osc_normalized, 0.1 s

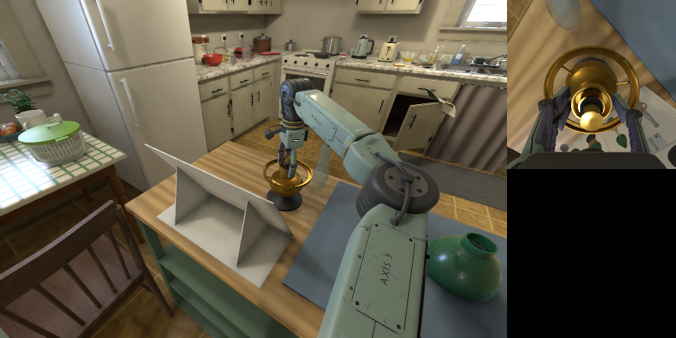R 816 227 947, 0 0 -100, -79 -62 0, 69. Base. Head 29 35. Camera 233 42 1364, 72 39 -58, 48 -88 0

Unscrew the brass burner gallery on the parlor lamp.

[-0.001, 0.001, 0.005, 0.012, 0.005, -0.333, -0.15, 0.000, 0.000, 0.000, 0.000, 0.000]
